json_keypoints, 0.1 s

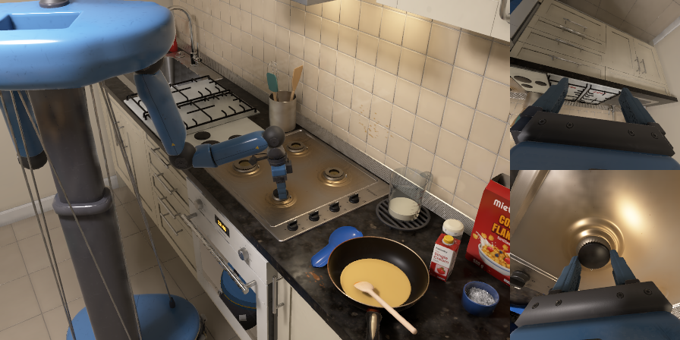R 63 -637 34, 0 -14 -99, 100 -4 0, 54. L 463 224 198, 45 -42 -79, 73 68 5, 94. Base. Camera -1376 -499 1066, 84 -2 -55, -4 -100 -2
{"right": {"points": [63.1, -620.9, 152.9, 25.4, -635.7, 34.0, 99.7, -638.7, 34.1]}, "left": {"points": [409.7, 274.9, 292.5, 505.2, 262.8, 201.0, 421.7, 185.5, 195.1]}, "base": [0.0, 0.0, 0.000]}

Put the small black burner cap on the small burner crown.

{"right": {"points": [63.4, -621.2, 152.7, 19.6, -635.7, 33.8, 105.9, -639.2, 33.8]}, "left": {"points": [409.8, 274.4, 292.8, 505.4, 262.3, 201.3, 421.8, 185.0, 195.3]}, "base": [0.1, -0.2, 0.000]}
